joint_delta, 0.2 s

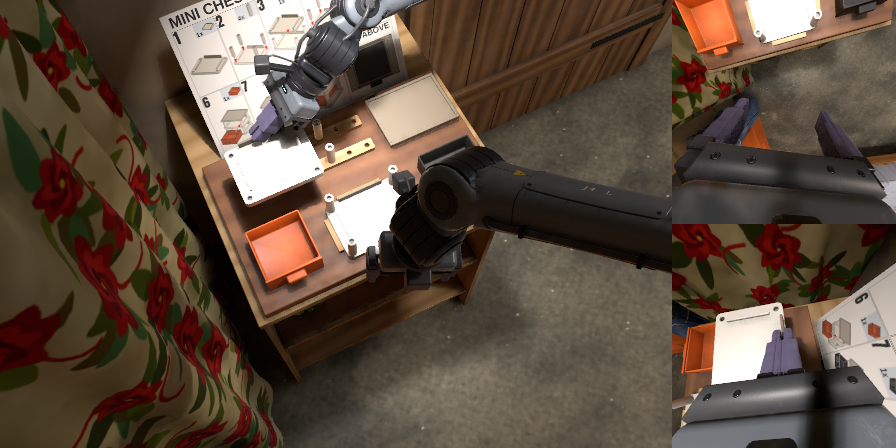R joints 18 39 -10 84 -35 -39 -126, 655 -416 902, 73 -1 -68, -2 -100 0, 3. L joints 107 -3 -126 71 -52 29 -125, 560 -40 996, 1 -13 -99, -91 41 -7, 94. Torso joints 615. Base. Camera 739 232 1887, -12 -39 -91, -90 43 -7

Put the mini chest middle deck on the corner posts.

R432499505604518453529497 B500500500
